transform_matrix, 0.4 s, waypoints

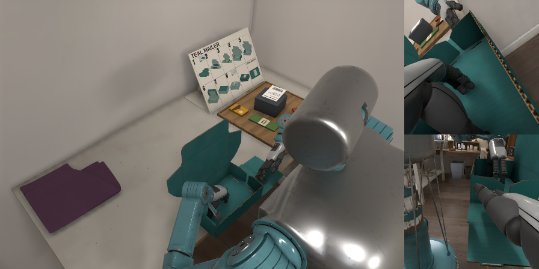R 287 -308 827, -57 29 -77, 32 94 12, 29, tips 55 104 75, 26 143 96, 5 153 102. L 370 -25 836, 1 -1 -100, -13 99 -1, 84, tips 15 5 125, 21 -94 126, 4 -95 125. Base. Camera -54 513 1818, 50 -54 -67, -73 -68 0
right matrix: -0.753 0.323 -0.574 0.287 0.181 0.939 0.291 -0.308 0.633 0.115 -0.765 0.827; gripper: 0.029; thumb: 0.055 0.104 0.075; index: 0.026 0.143 0.096; middle: 0.005 0.153 0.102
left matrix: -0.992 -0.126 0.006 0.370 -0.126 0.992 -0.014 -0.025 -0.004 -0.015 -1.000 0.836; gripper: 0.084; thumb: 0.015 0.005 0.125; index: 0.021 -0.094 0.126; middle: 0.004 -0.095 0.125
base: 0.000 0.000 0.000

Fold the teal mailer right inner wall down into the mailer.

right matrix: -0.969 0.205 -0.138 0.291 0.142 0.919 0.368 -0.371 0.202 0.337 -0.919 0.805; gripper: 0.030; thumb: 0.055 0.104 0.074
left matrix: -0.992 -0.125 -0.002 0.368 -0.125 0.992 -0.011 -0.021 0.003 -0.010 -1.000 0.822; gripper: 0.069; thumb: 0.015 -0.002 0.125; index: 0.021 -0.093 0.126; middle: 0.004 -0.095 0.126
